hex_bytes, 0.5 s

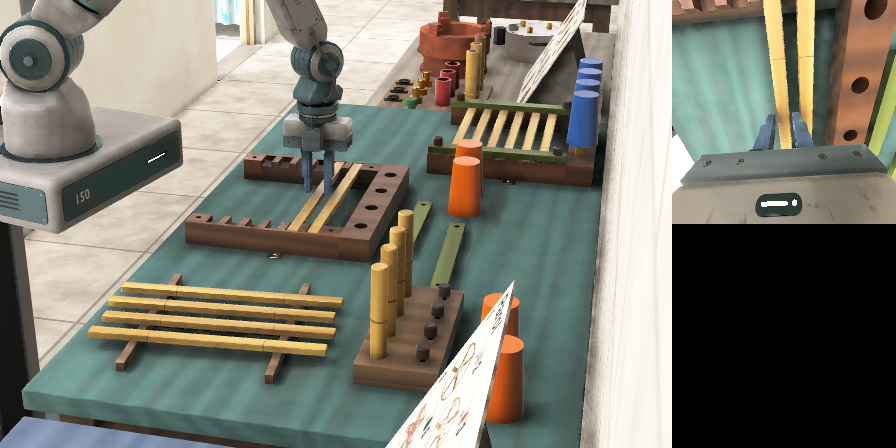R -31 707 1810, 0 100 0, 97 0 -24, 24. Base. Camera 1542, 0 40 92, 100 0 0

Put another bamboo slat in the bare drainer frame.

4517B86D67FE7FEBCDAC5800800800
